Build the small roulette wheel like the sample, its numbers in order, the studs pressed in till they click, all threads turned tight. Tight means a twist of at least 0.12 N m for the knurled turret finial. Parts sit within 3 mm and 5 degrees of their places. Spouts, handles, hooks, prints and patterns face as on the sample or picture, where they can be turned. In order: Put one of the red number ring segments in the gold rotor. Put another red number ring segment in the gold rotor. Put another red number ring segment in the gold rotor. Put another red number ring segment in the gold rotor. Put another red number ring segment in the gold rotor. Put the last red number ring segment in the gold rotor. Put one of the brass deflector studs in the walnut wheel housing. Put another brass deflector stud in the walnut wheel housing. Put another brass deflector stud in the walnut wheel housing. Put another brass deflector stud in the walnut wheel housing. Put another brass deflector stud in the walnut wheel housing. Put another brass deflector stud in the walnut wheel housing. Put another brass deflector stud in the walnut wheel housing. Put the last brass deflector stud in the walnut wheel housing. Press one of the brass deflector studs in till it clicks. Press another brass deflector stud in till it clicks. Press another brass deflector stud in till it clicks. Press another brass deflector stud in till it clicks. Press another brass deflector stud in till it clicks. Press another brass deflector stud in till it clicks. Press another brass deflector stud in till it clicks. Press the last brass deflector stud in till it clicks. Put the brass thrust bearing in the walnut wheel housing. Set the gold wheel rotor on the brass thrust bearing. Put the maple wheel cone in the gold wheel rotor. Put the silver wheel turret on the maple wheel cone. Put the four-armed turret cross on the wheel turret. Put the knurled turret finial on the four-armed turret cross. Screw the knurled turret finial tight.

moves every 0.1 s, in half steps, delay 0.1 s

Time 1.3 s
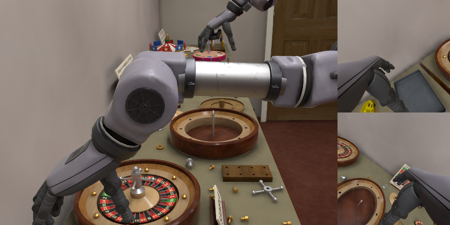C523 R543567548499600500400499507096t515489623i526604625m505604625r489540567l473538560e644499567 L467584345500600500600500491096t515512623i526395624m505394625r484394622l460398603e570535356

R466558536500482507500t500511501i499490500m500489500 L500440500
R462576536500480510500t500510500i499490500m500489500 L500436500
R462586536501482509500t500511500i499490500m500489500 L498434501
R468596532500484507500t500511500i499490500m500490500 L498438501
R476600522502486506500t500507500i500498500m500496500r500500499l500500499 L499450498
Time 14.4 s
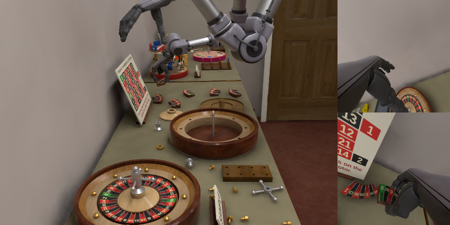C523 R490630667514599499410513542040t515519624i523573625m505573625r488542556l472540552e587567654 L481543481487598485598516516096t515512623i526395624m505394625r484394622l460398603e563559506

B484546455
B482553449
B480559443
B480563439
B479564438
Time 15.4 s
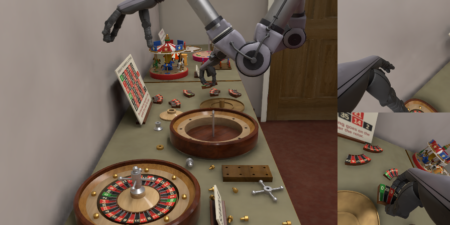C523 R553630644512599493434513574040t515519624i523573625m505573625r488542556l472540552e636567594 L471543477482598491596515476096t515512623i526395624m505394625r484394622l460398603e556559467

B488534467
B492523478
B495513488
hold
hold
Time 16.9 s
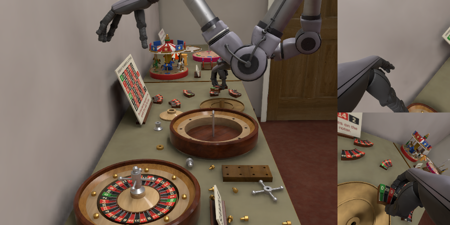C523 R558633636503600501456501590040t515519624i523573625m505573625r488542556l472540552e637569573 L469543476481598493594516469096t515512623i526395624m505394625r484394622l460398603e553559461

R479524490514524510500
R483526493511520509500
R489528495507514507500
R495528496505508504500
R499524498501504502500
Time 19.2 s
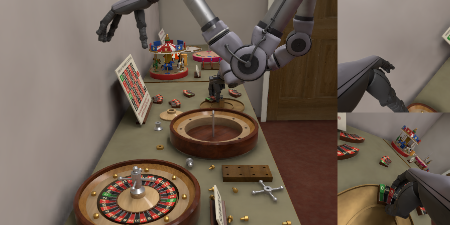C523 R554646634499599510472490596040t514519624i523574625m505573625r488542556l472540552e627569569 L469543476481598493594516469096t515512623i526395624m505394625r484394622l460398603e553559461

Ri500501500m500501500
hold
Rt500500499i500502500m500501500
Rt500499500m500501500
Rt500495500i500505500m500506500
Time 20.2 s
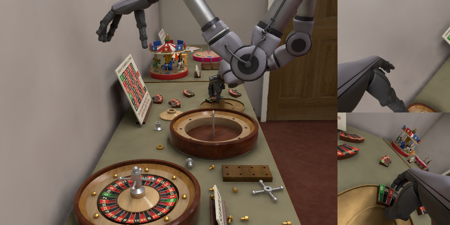C523 R554646634499599510472490596054t515512624i524581626m505581626r489540563l473537557e627569569 L469543476481598493594516469096t515512623i526395624m505394625r484394622l460398603e553559461

Rt500501500
Rl500500501
hold
R500488500t500499500i500501500m500501500
R500468500
R500462507496494498500
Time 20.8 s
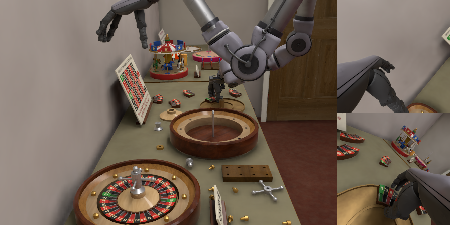C523 R554644634499599510473490596054t515512624i524581626m505582626r489540566l473537559e628569569 L469543476481598493594516469096t515512623i526395624m505394625r484394622l460398603e553559461

R501472516489484491500
R501484529485474489500
R500490534484468487500
R502494538483468490500
R503496539485466493500
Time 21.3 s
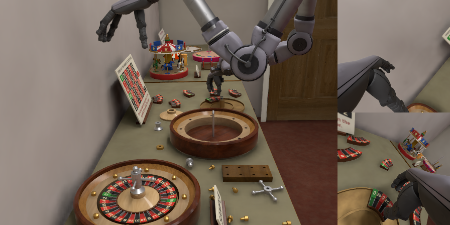C523 R554639639506600500454503589055t515512624i524581626m505582626r489540566l473537559e630568578 L469543476481598493594516469096t515512623i526395624m505394625r484394622l460398603e553559461

R503496542488464496500
R505498543489464498500
R504498544491464501500
R505498545493464505500
R506498544497464509500
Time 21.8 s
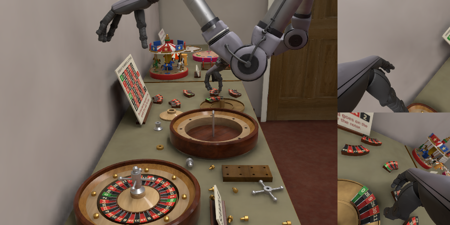C523 R555638650510599492428512568055t515512624i524581625m505582626r489540566l473537559e632564593 L469543476481598493594516469096t515512623i526395624m505394625r484394622l460398603e553559461

R506500544499466513500
R508502543502466513500
R507502541506468515500
R507502539509472516500
R506504530510478515500
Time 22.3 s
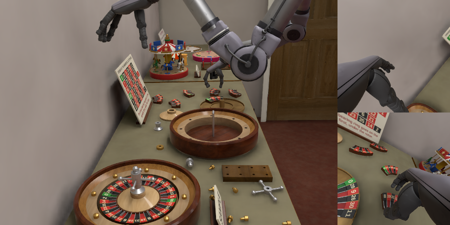C523 R556638662500600496410502543055t515512624i524581625m505582626r489540566l473537559e635559605 L469543477481598493594516469096t515512623i526395624m505394625r484394622l460398603e553559461

R503504522511484512500
R503506515508488509500
R503508508505492507500
R501506504502496503500
R501506502501498502500
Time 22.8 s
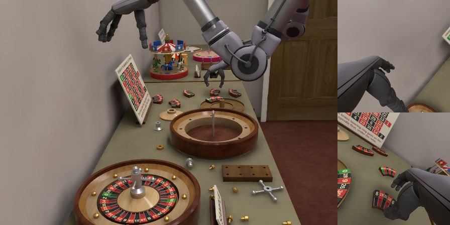C523 R557640667491600503406491531055t515512624i524581625m505582626r489540566l473537559e635557608 L469543476481598493594516469096t515512623i526395624m505394625r484394622l460398603e553559461

hold
hold
hold
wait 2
R499516498
R496530498
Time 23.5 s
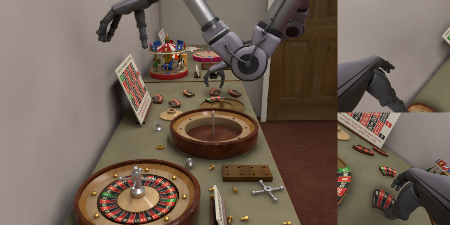C523 R557641667491600503405490531055t515512624i524581626m505582626r489540566l473537559e633557608 L469543476481598493594516469096t515512623i526395624m505394625r484394622l460398603e553559461

R496532498
R497528500
R501520502
R500514500
hold
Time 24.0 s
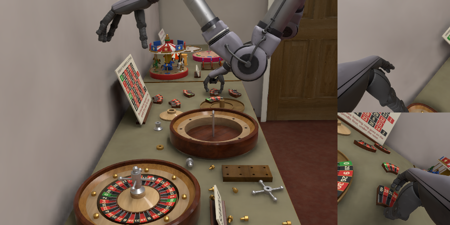C523 R557648667491600503405490531055t515512624i524581626m505582626r489540566l473537559e627557608 L469543476481598493594516469096t515512623i526395624m505394625r484394622l460398603e553559461

R500502500
hold
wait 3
Rt500504500i500497500m500496500
Rt500505500i500495500m500495500
Rt500505500m500495500
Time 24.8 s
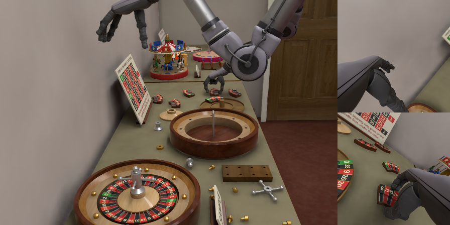C523 R557648667491600503405490531049t515514624i523579626m505579626r489540566l473537559e627557608 L469543476481598493594516469096t515512623i526395624m505394625r484394622l460398603e553559461

Rt500504500i500495500m500494500
Rt500504500i500495500m500494500
Rt500504500i499495500m500494500
Rt500499500i500499500m500499500
Rt500506499i500498499m500497498l500500499
Rt501512498i500496499m500495498r500500497l500500498
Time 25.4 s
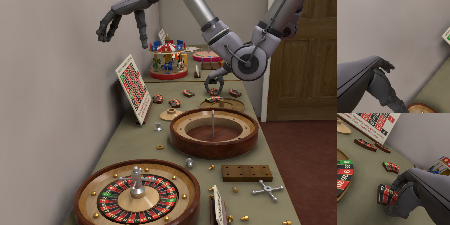C523 R557648667491600503405490531042t515516625i523574626m505573626r489540566l473537559e627557608 L469543476481598493594516469096t515512623i526395624m505394625r484394622l460398603e553559461

Rt501516498i500493499m500493498l500500497
Rt501515498r500500497
Ri499492499m500492498r500500497l500500498
Rl500500498
Rr500500497l500500498
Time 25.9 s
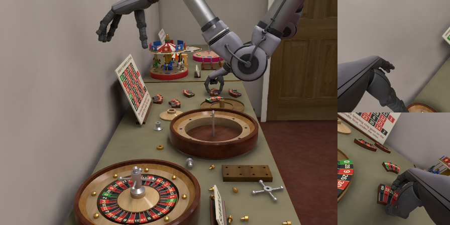C523 R557648667491600503405490531040t515518624i523573625m505573625r489540562l473537556e627557608 L469543476481598493594516469096t515512623i526395624m505394625r484394622l460398603e553559461

hold
R500490500t501515497r500501497l500501498
R500470500
R500450493501494502500
R497432482501486502500r500501498l500501498
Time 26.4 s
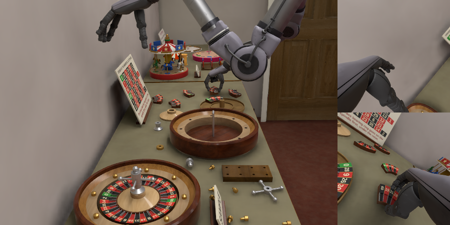C523 R557642666490599503405490529040t515518624i523573625m505573625r488541558l473538553e633557607 L469543476481598493594516469096t515512623i526395624m505394625r484394622l460398603e553559461

R494436463500476500500
R490454444500468500500
R490474429500464500500
R488482423498462501500
R487488421498462501500
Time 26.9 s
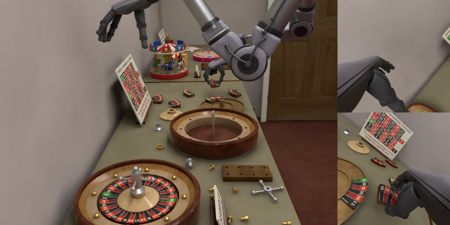C523 R555631651490599501401490502040t515518624i523573625m505573625r488542556l472539551e644557607 L469543476481598493594516469096t515512623i526395624m505394625r484394622l460398603e553559461

R487492421498462501500
R488496416497462500500
R486498417499462498500
R484500418500464500500
R486502420498464501500
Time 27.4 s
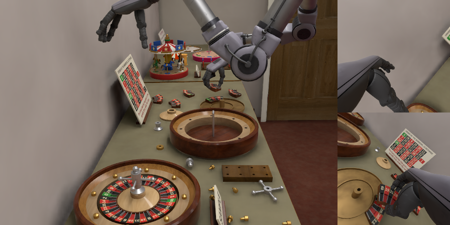C523 R551630630490600498406490469040t515518624i523573625m505573625r488542556l472539551e643560600 L469543476481598493594516469096t515512623i526395624m505394625r484394622l460398603e553559461

R487504419497462500500
R487504421499462498500
R485508423500464500500
R488514423498464501500
R489520432497466500500
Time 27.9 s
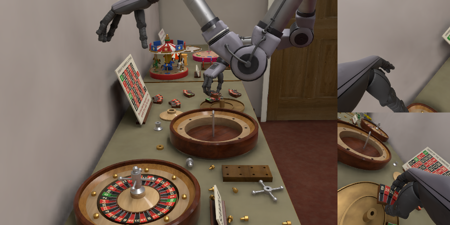C523 R548632608492599494422490439040t515518624i523573625m505573625r488542556l472539551e636565590 L469543476481598493594516469096t515512623i526395624m505394625r484394622l460398603e553559461

R491526445499468498500
R493530459500476500500
R496532476500484500500
R499530488
R498520497
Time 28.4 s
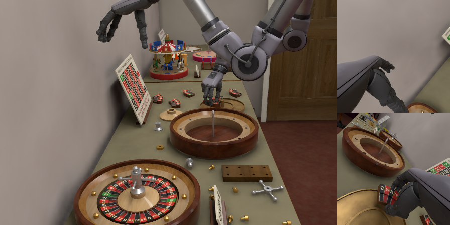C523 R546640599493599492435490425040t515518624i523573625m505573625r488542556l472539551e628567585 L469543476481598493594516469096t515512623i526395624m505394625r484394622l460398603e553559461

R500512500500500500500
hold
hold
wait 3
R503506500503498498500
R503512500
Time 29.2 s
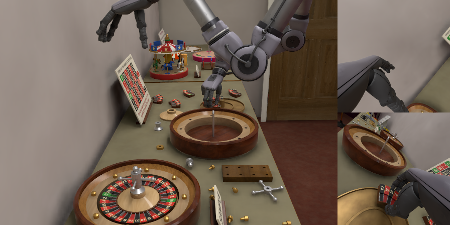C523 R546642599493600493435490424040t515518624i523573625m505573625r488542556l472539551e627567584 L469543476481598493594516469096t515512623i526395624m505394625r484394622l460398603e553559461

R502514499503498498500
R500514500
R499514498
R498512497
R499508498
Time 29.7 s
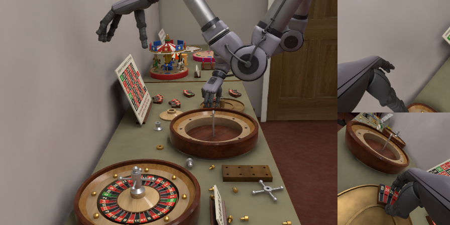C523 R547645599495600495436493423040t515518624i523573625m505573625r488542556l472539551e624567583 L469543476481598493594516469096t515512623i526395624m505394625r484394622l460398603e553559461

hold
hold
hold
R500500500t500511498i500494499m500495499r500501500l500501500
Rt500504500i500498500m500498500
Rt500499500i500501500m500501500r500499500l500499500
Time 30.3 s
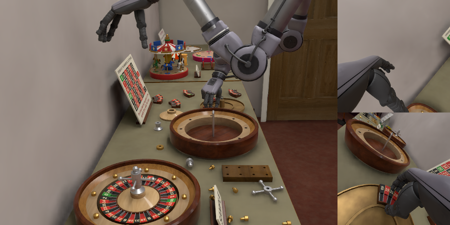C523 R547646599495600495436493423040t515518624i523573626m505573626r488543556l472540551e624567583 L469543476481598493594516469096t515512623i526395624m505394625r484394622l460398603e553559461

Rr500499500l500499500
Rt500499500i500501500m500501500
Ri500501500m500501500
Rt500497500i500503500m500503500
Rt500494500i501506500m500506500r500499503l500500502
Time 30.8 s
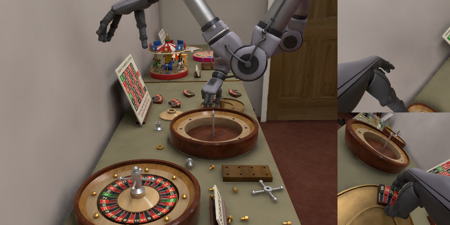C523 R547646599495600495436493423045t515516624i523576626m505576626r488542556l473539551e624567583 L469543476481598493594516469096t515512623i526395624m505394625r484394622l460398603e553559461

Rt500494500r500499505l500499505
Rr500499507l500499505
Rt500501500r500499506l500499505
Rr500499505
Rr500500503l500500502
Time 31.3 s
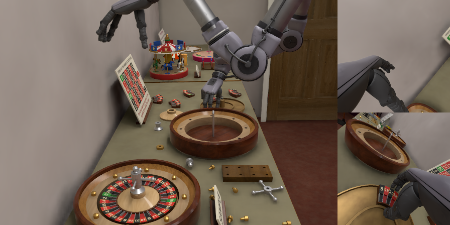C523 R547646599495600495436493423054t515512624i524581626m505581626r489540564l473538558e624567583 L469543476481598493594516469096t515512623i526395624m505394625r484394622l460398603e553559461

Rl500500501
Rl500500501
R500496500t500502500i500499500m500499500 L502500499
R500478500t500504500i500498500m500497499 L508498494498500497500
R500458503500502500500t500501500i500499500m500499500 L518502487497498492500
R498438514499508498500 L534528476496498488500
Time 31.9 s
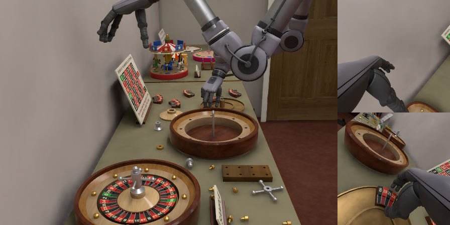C523 R547642599495600495436493424049t515515624i523579626m505579625r489540566l473538559e627567583 L471543475484598492594513469096t515512623i526395624m505394625r484394622l460398603e553559460

R496424529500518497500 L552556466493498483500
R495432552502526496500 L561570462493498480500
R490446570503534493500 L566572461492498479500
R487462580503536493500 L567566463491498480500
R488470584504536495500 L571564462490500478500
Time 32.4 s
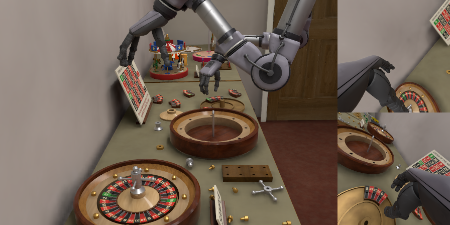C523 R544626613498600497419497442050t515514624i523580626m505580626r489540566l473538559e632565592 L487560465501599485595494471096t515512623i526395624m505394625r484394622l460398603e567564446

R489476586504536495500 L574562463490500478500
R487478587504536495500 L576560462491500480500
R487482587503536493500 L580554464491500480500
R488484584503536493500 L584554463490502478500
R489490571504532495500 L584550466491502480500
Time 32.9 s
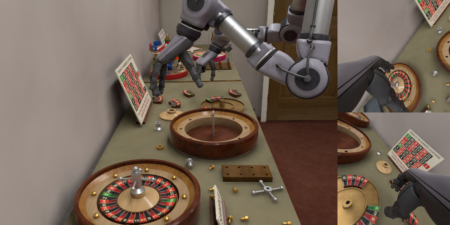C523 R541620636504600499404503472050t515514624i523580626m505580626r489540566l473538559e629560603 L509576455520595476592474471096t515512623i526395624m505394625r484394622l460398603e585565432

R492494559505528497500 L586548467491502480500
R494498541505522497500 L589546470492504481500
R497502524502514496500 L586546477494506485500
R496504512502508499500 L579548487497508492500
R499506506502506499500 L567552498500508500500
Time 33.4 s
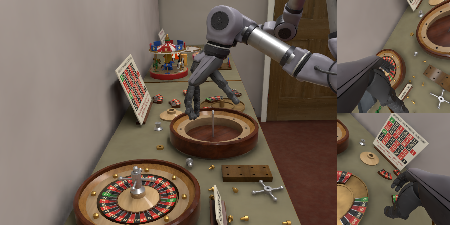C523 R540620646506600500401506489050t515514624i523580626m505580626r489540566l473538559e626559605 L532588448531590469586460469096t515512623i526395624m505394625r484394622l460398603e607561425

R501506502 L540540509503508508500
L514526510504506509500
L499514508504504509500
R500500500 L499508506502502506500
L500504503501502504500
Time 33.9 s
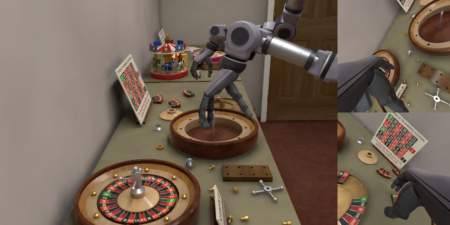C523 R540621647507600501401507491050t515514624i523580626m505580626r489540566l473538559e625559604 L537595450523592470587466464096t515512623i526395624m505394625r484394622l460398603e620560430

hold
L500500500500500500500
hold
hold
B501499501
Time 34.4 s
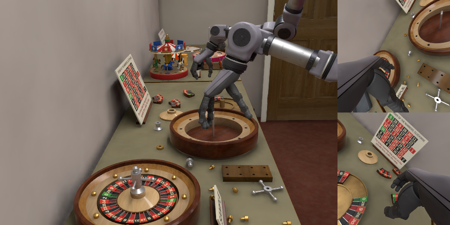C523 R540620647507600501401507491050t515514624i523580626m505580626r489540566l473538559e625559604 L537595450523593470587467464096t515512623i526395624m505394625r484394622l460398603e621560430

B507494508
B517487519
B530478533
B540471544
B546466551
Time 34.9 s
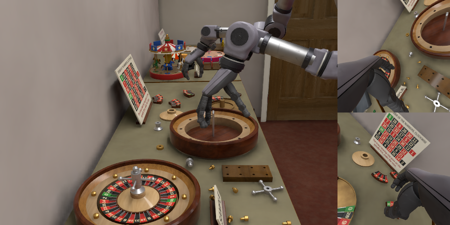C523 R520621650507600501402507482050t515514624i523580626m505580626r489540566l473538559e609559616 L535595454525593472590467472096t515512623i526395624m505394625r484394622l460398603e620559442

B548465552
B546467551
B539472543
B529479533
B518487520
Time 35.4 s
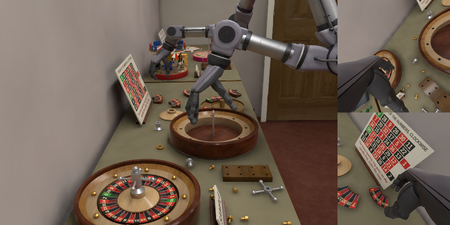C523 R481620654507600503406507466050t515514624i523580626m505580626r489540566l473538559e575559634 L528595463530593477594467487096t515512623i526395624m505394625r484394622l460398603e615560464

hold
hold
hold
hold
hold
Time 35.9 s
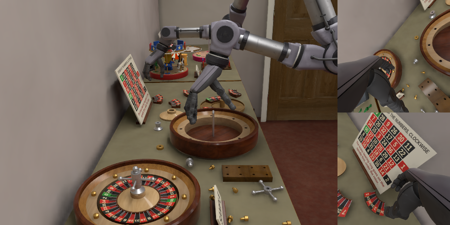C523 R479621653506600503407507465050t515514624i523580626m505580626r489540566l473538559e572559635 L528595463530593477594467488096t515512623i526395624m505394625r484394622l460398603e614560466

hold
R505524504
R506550508
R506568505500502500500
R502572503
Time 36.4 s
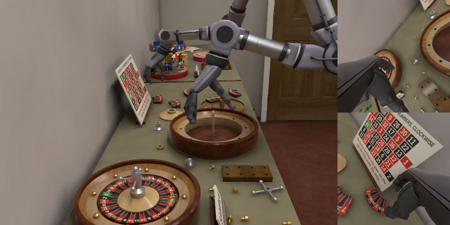C523 R480629654507600502407507465050t515514624i523580626m505580626r489540566l473538559e570559633 L528595463530593477594467488096t515512623i526395624m505394625r484394622l460398603e614560466

R500562500
R500544500
R500526500
R500518500
R500508500
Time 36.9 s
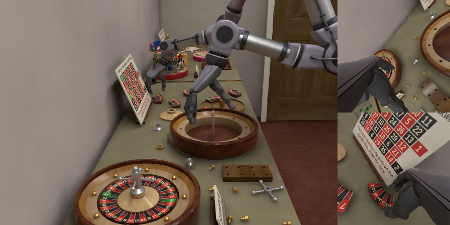C523 R480640654507600502406507465050t515514624i523580626m505580626r489540566l473538559e565559631 L528595463530593477594467488096t515512623i526395624m505394625r484394622l460398603e614560466

hold
hold
hold
hold
R500482500t500498500i500502500m500502500
R503466498
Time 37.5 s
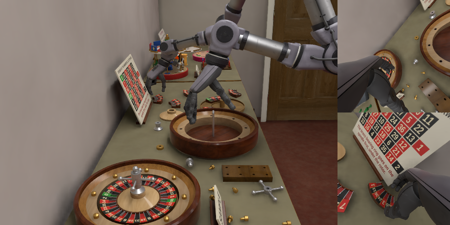C523 R480639654506600503406507465051t515514624i523580626m505580626r489540566l473538559e566559631 L528595463530593477594467488096t515512623i526395624m505394625r484394622l460398603e614560466

R516464484500502500500
R532474466498504501500
R552486445498506501500
R562500435500508500500
R566508430499508498500
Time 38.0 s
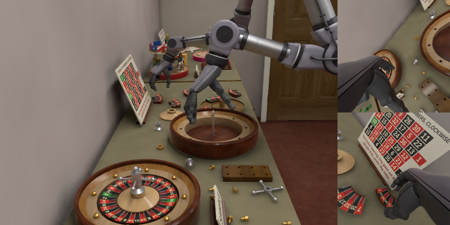C523 R490633644506600502405506469054t515512624i524581626m505581626r489540566l473538559e583564628 L528595463530593477594467488096t515512623i526395624m505394625r484394622l460398603e614560466

R564512434499508498500
R554514445500506500500
R542518456500504500500
R525522473
R512522486500502500500
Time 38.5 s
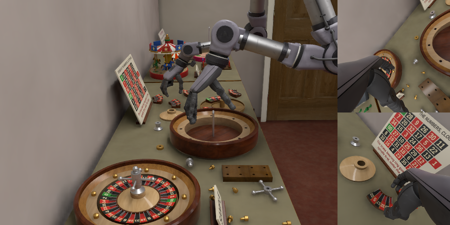C523 R503638631506600502404507474054t515512624i524581626m505581626r489540566l473538559e597566618 L528595463530593477594467488096t515512623i526395624m505394625r484394622l460398603e614560466

R505518494
R503514498
R500508500
hold
hold
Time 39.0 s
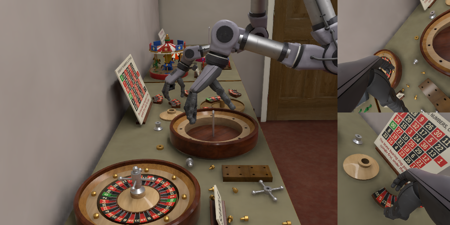C523 R503641630507600502403507475054t515512624i524581626m505581626r489540566l473538559e597567617 L528595463530593477594467488096t515512623i526395624m505394625r484394622l460398603e614560466

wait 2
R498514501
R497530502498500501500
R497534500
R500528500
R500520500
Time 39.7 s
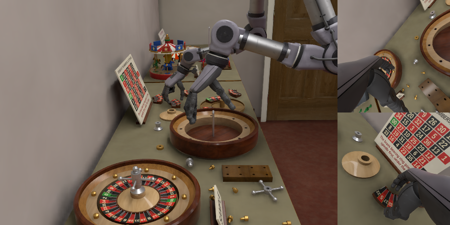C523 R503646630506600501403506475054t515512624i524581626m505581626r489540566l473538559e594567616 L528595463530593477594467488096t515512623i526395624m505394625r484394622l460398603e614560466

R500514500
hold
hold
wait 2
Rt500502500i500498500m500498500
Rt500505500i500495500m500494500
